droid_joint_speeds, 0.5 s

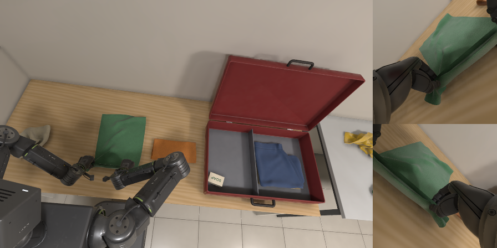R joints 71 35 -127 126 8 -79 118, 360 -103 841, 1 0 -100, 100 3 1, 2, tips 13 37 102, 16 52 106, 3 51 105, -11 45 102, -23 46 92. L joints 76 27 -132 125 13 -80 125, 358 82 841, 0 0 -100, -100 2 0, 2, tips 13 -36 103, 13 -51 105, 3 -51 105, -11 -45 102, -23 -46 92. Torso joints 803. Base. Camera 105 -328 1965, 45 -7 -89, 7 -99 12

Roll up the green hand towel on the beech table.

[-0.01, 0.00, -0.01, 0.02, -0.02, -0.03, 0.01, 1.00, 0.000, 0.000, 0.000, 0.000, 0.000, 0.000, 0.000, 0.000, 0.000, 0.000, 0.000, 0.000, 0.000, 0.000, 0.000, 0.00, 0.01, 0.00, 0.03, -0.01, -0.03, 0.00, 1.00, 0.000, 0.000, 0.000, 0.000, 0.000, 0.000, 0.000, 0.000, 0.000, 0.000, 0.000, 0.000, 0.000, 0.000, 0.000, 0.000, -0.023, 0.000, 0.000]
